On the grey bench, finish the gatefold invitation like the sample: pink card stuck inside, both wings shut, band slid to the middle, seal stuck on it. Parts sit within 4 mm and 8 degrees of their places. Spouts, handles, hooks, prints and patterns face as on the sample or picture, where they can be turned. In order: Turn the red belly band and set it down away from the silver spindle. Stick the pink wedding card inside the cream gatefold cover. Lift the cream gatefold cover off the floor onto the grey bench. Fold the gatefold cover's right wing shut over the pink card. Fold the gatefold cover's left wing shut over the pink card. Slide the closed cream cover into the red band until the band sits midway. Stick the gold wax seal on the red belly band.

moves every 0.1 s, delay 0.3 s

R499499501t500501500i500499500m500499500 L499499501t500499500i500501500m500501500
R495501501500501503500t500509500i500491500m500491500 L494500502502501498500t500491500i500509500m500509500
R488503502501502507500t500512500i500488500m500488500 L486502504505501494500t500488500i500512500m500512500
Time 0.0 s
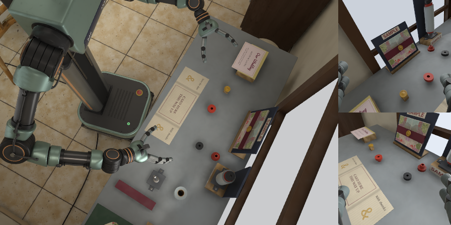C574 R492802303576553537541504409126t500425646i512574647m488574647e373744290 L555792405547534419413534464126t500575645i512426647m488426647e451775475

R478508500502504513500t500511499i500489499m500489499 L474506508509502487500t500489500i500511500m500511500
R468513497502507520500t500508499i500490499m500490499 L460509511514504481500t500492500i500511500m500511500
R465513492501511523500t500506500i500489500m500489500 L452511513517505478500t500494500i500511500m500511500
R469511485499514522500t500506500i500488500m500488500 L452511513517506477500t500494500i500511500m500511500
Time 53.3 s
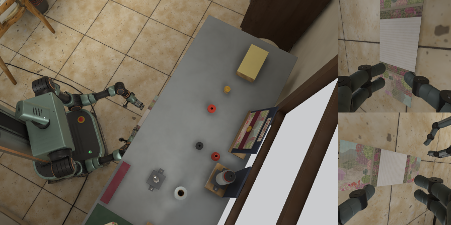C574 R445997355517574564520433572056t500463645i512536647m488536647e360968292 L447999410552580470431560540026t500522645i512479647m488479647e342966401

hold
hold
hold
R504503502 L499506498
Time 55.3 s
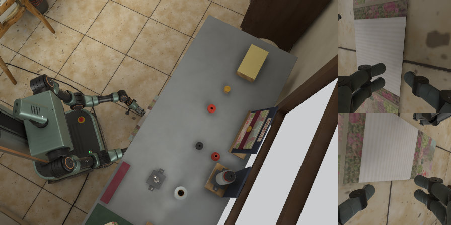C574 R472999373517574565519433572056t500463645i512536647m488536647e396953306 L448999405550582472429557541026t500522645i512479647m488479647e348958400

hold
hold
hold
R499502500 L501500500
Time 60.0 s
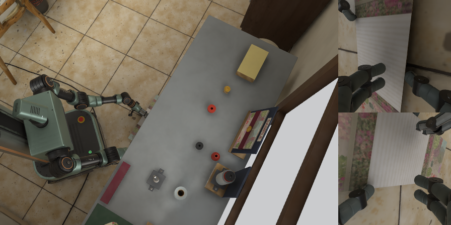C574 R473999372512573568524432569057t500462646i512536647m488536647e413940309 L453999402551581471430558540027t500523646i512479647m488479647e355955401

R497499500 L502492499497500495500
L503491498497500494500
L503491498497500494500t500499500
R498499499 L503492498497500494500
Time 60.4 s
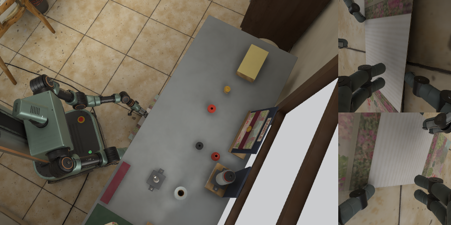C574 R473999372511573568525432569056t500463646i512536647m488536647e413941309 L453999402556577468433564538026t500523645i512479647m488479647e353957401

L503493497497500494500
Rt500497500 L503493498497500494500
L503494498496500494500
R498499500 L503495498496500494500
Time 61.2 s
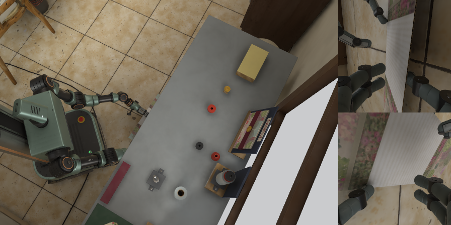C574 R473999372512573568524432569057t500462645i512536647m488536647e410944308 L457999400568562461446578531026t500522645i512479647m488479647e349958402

hold
Rt500498501
L500498500
hold
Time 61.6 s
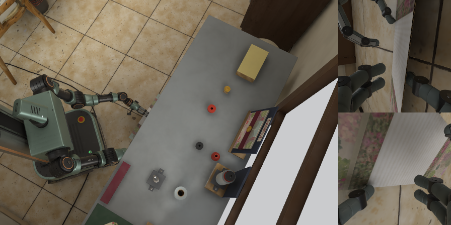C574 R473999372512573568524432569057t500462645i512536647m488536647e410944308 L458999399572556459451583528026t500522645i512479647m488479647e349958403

hold
R499499500t500498501 Lt500497500i500504500m500503500
Rt500498500 Lt500495500i500505500m500505500
Lt500495500i500505500m500505500
Lt500495500i500505500m500505500
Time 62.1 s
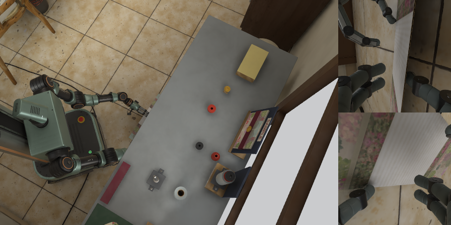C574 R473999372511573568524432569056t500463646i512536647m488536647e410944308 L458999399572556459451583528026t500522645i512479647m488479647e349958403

Rt500498500 L500499500t500495500i500505500m500505500
Lt500495500i500505500m500505500
Lt500495500i500506500m500505500
Lt500495500i500506500m500505500
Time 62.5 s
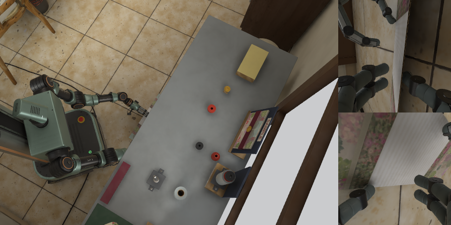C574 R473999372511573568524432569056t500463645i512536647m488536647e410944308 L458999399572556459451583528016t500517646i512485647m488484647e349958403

Lt500495500i500506500m500505500
Lt500494500i500505500m500505500
Lt500497499i500502499m500502499
Lt500489494i500509495m500508496
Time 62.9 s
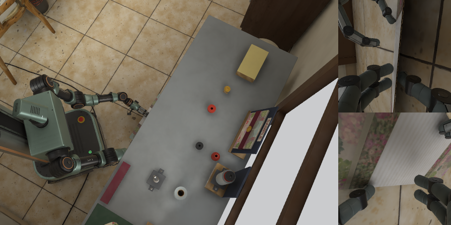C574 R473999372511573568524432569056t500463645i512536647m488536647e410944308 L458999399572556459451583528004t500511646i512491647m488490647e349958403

R499498500 Lt500480488i500516491m500515492
Lt500476485i500520489m500519490
hold
R500498500 Lt500477486i500520490
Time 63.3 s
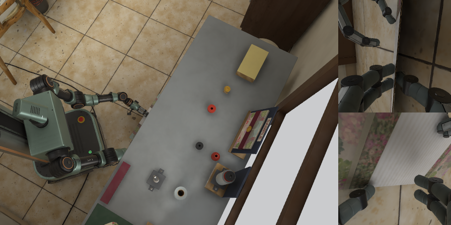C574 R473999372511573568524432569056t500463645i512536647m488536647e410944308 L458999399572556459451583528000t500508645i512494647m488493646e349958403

hold
R500498500
Rt500499501
R500497500500500499500
R500495500t500501500
R500490499498500497500
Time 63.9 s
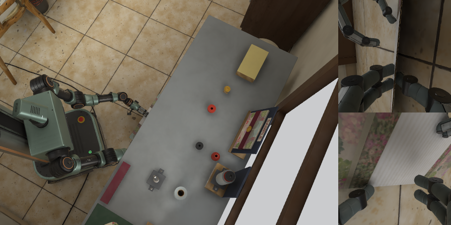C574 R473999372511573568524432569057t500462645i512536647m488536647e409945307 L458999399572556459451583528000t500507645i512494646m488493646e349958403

R500483499497500495500
R495478495497500494500
R490474490498500495500
R484472486499500497500
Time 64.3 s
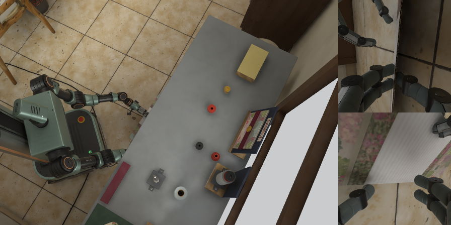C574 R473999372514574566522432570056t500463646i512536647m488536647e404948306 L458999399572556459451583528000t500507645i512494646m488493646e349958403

R479470482
R474469478500500499500
R470466476
R468466476
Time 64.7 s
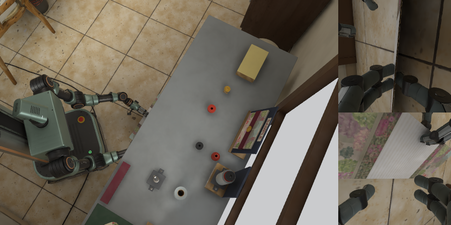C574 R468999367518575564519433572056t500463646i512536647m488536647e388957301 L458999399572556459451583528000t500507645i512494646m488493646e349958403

R465467479 L500497500
R462470484 L500493500
R458471488 L500487503501500501500
R457472489 L500481507502500503500
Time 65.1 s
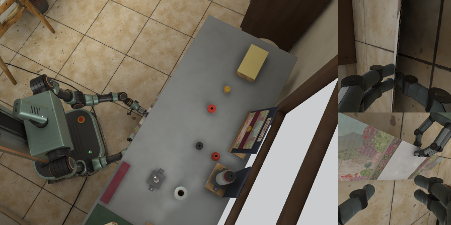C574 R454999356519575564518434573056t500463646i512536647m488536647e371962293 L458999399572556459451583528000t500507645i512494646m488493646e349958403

R457474489 L500476514504500507500
R459475491 L500473521505500510500
R470481493 L500472525506500512500
R480488495 L501471526508500514500
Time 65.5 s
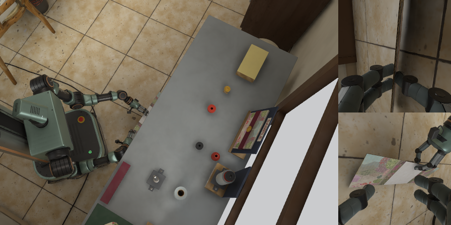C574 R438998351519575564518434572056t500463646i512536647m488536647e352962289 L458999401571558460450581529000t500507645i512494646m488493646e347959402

R491494498 L502471525508500514500
L503470525508500515500
L503469524509500515500
R500500500 L503471521508500514500
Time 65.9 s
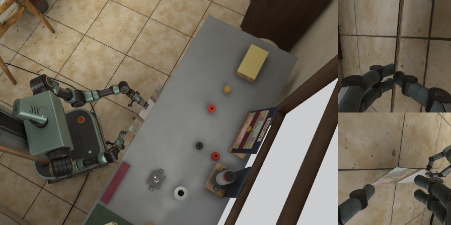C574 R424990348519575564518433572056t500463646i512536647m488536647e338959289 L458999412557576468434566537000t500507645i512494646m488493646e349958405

L503477515506500511500
L502485510504500507500
L500493504502500504500
hold
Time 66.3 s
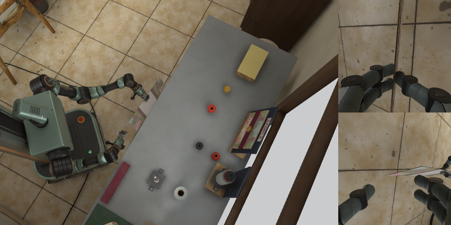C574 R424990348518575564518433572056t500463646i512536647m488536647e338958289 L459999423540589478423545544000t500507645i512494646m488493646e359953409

hold
Li500521489
hold
R500497500 L500497500
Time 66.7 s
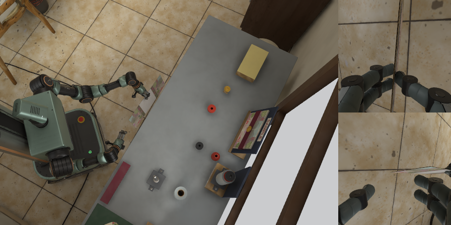C574 R424990348518575564518433572056t500463646i512536647m488536647e338958289 L459997425535592480420540545000t500507645i512494646m488493646e364950410

R500493500e500494501 L500493500e500494501
R500489500e500489500 L500489500e500489501
R499486500e500486500 L500485500e500486500
R499484500e500483500 L500483500e500483500
R500480500e500481500 L500480500e500481500
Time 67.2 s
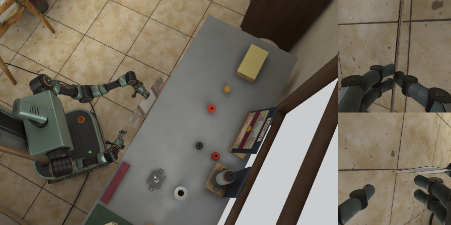C574 R424988348519574564518433572056t500463646i512536647m488536647e338958289 L459995424535592480420540545000t500507645i512494646m488493646e364949410

R500477500e501480500 L500476500e500479500
R500474500e501480501 L500473500e500480500
R500475500e500480501 L500474500e500479500
R500479500e500480500 L499479499e500480500
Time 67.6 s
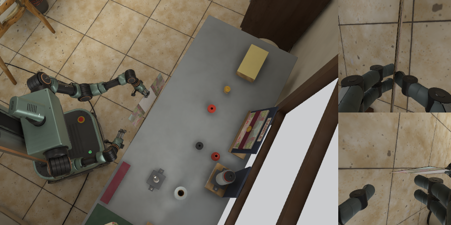C574 R424980348519574564518433572056t500463646i512536647m488536647e338950289 L459987425535592480420540545000t500507645i512494646m488493646e364942410

R499478500e500479500 L499479499e500480500
R499478499e500480500 L500479500e500480501
R500480499e500480499 L500479500e500480501
R500480500e500480500 L499479500e500480501
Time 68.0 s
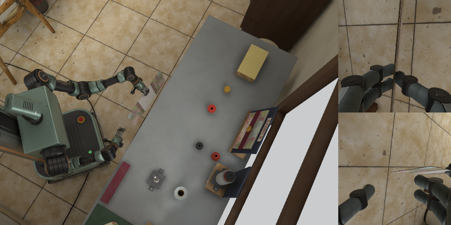C574 R424970348518575564518433572056t500463646i512536647m488536647e338941290 L459977424535592480420540545000t500507645i512494646m488493646e364933410

R500480500e500480500 L499480500e500480501
R500479500e500480500 L500479500e500480501
R500479500e500480500 L500479500e500479501
R500480500e500480500 L500480500e500480500
